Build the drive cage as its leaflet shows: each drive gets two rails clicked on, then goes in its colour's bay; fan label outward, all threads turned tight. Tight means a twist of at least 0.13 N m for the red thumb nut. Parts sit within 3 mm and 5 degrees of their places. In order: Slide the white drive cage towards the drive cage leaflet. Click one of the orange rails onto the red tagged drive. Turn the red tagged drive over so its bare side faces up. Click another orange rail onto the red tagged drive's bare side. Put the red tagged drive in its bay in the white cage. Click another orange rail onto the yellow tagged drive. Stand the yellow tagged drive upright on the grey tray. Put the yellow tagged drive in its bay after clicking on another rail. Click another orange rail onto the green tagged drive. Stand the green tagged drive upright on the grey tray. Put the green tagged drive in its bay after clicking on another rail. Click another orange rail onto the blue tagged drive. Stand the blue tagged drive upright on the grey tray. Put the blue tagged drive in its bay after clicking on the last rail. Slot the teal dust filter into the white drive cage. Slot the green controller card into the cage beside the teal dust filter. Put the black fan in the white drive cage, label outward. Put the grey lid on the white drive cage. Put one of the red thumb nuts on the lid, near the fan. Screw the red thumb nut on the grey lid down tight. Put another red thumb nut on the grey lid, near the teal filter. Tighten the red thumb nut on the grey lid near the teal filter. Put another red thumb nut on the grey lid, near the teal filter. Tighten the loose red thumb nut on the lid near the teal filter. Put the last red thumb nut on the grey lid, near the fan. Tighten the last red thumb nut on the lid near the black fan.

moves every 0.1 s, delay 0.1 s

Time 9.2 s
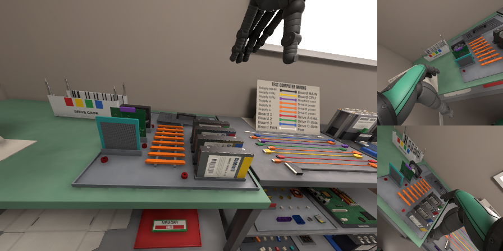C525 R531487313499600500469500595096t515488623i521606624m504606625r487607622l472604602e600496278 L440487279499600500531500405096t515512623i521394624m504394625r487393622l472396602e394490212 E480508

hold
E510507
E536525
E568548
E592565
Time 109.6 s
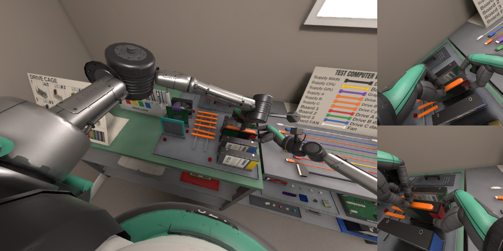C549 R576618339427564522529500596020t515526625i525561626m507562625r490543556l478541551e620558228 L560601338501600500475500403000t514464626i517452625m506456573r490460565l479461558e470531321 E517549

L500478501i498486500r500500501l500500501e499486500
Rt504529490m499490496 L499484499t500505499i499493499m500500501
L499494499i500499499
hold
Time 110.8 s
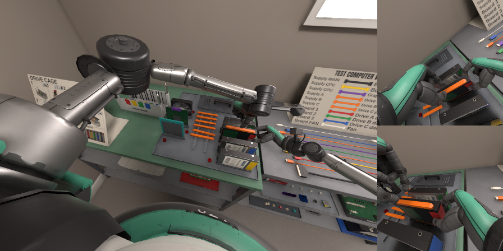C549 R576619339426564522529501596020t516526625i525561626m506562625r490543556l478541551e620559228 L557595339500600500475500403009t515470624i515437625m506456575r490460566l479461559e467527322 E517549

R494481503499499496500 L450487512e448489507
R489472505498499494500 L443484507500502500500e441487503
R485470504498499492500 L444486498499504500500e440489498
R480468505498499490500e502484510 L460490479500507500500e456490495
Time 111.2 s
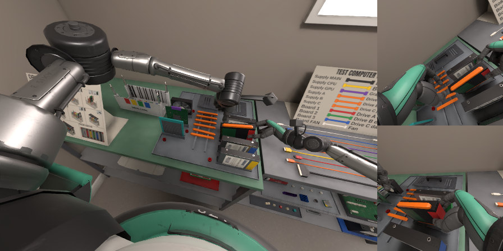C549 R572610340431569520528500596020t515526625i525561626m506562625r490543556l478541551e622552229 L536588342501600501473501404009t515470624i515437625m506456575r490460566l479461559e447522324 E517549

R478473504496500488500e499490514 L479498461500509501500e477496496
R474472507497500487500e496495519 L497501453500510501500e496497499
R472480507496500485500t505529489i496484494e493502525 L507508450499511501500e510502502
R470482509496500484500e489502532 L512506451500511501500
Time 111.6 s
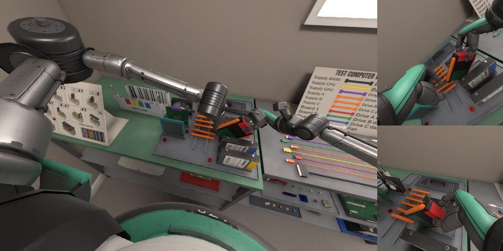C549 R563600342445582515527500596020t516526625i525561626m506562625r490543556l478541551e622549235 L529588327501600501460501408009t515470624i515437625m506456575r490460566l479461559e435520323 E517549

R470486508496500483500e486501536 L511506454500510501500
R473486506496500483500e484499536 L508505463499508500500
R480483504496500483500e484494534 L506503473499505500500
R488478502495499482500 L503501486
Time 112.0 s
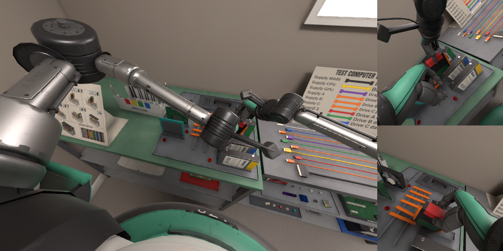C549 R552596345465593510528500596020t516527625i522562626m506562625r490543556l478541551e616549249 L532591310500600501449501414009t515470624i515437625m506456575r490460566l479461559e443521323 E517549

R495475501495499482500 L501501495500501500500
R498469501496500483500t502528490
R498463501496500484500
R498454500497500490500
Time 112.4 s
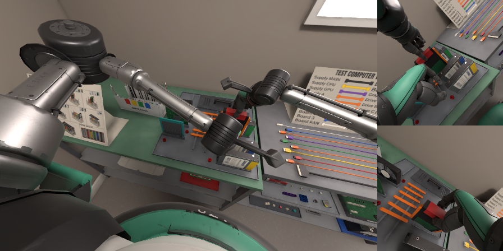C549 R550586346490600503528500596020t517527625i522562626m506562625r490543556l478541551e611544262 L533591306500600501447500415009t515470624i515437625m506456575r490460566l479461559e445521324 E517549

R500447501499499496500e495475511
R505446503499495498500e501474504
R511449507500490498500
R519462513500483498500t501528490
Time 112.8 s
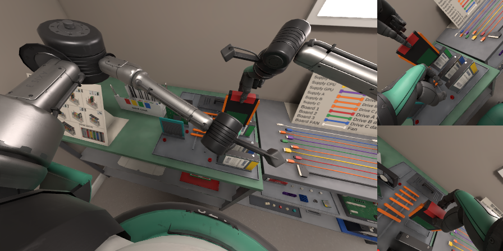C549 R551565346500600500525500597020t517527625i522562626m506562625r490543556l478541551e608534267 L533591306500600500447500415009t515470624i515437625m506456575r490460566l479461559e445521324 E517549

R525476517501477498500 L500499500
R528487519501475497500
R529492519501475497500
R528493519501474497500
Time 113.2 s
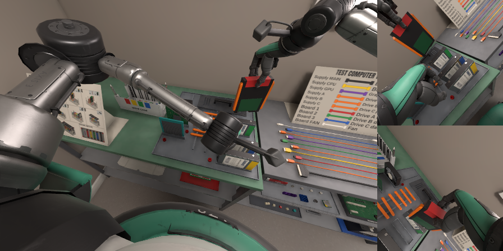C549 R562553354505600502489499599020t516527624i522562626m506562625r490543556l478541551e611530264 L533591307500600500447500415009t515470624i515437625m506456575r490460566l479461559e445521324 E517549

R527493519501474497500
R527493519501474497500
R528493518501474497500t500528490i499484494m500489495
R528493519502474497500
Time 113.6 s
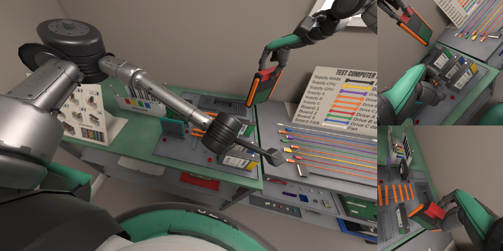C549 R575552363507600505452499588020t516527624i522562626m506562626r490543556l478541551e611531264 L533591307500600500447500415009t515470624i515437625m506456575r490460566l479461559e445521324 E517549

R527492518502475497500
R521493514501480497500
R515494510501485497500
R507495505501492498500
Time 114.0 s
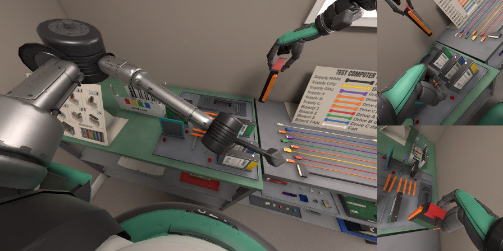C549 R585550370508599509426500567020t513527624i524561626m507563626r490543556l478541551e604529271 L533591306500600500447500415009t515470624i515437625m506456575r490460566l479461559e445521323 E517549

hold
Rt504528490
hold
hold
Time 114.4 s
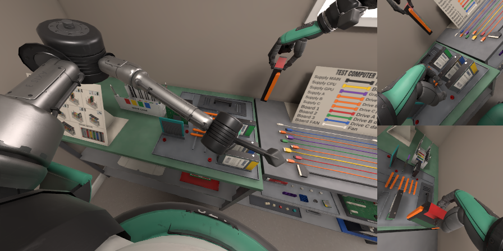C549 R587550371509599510423500564020t514527624i524561626m507563626r490543556l478541551e602527274 L533591306500600500447500415009t515470624i515437625m506456575r490460566l479461559e445521324 E517549

hold
hold
hold
L499499498
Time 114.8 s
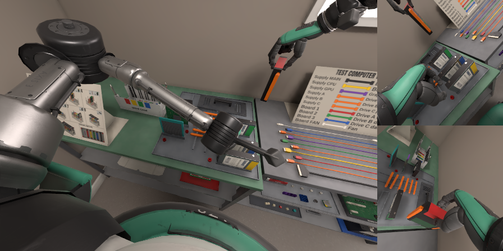C549 R587550371509599510423500564020t514527624i524561626m507563626r490543556l478541551e602527274 L533591306500600500447500415009t515470624i515437625m506456575r490460566l479461559e445521324 E517549

R499496498t505528490m498487494
hold
hold
hold
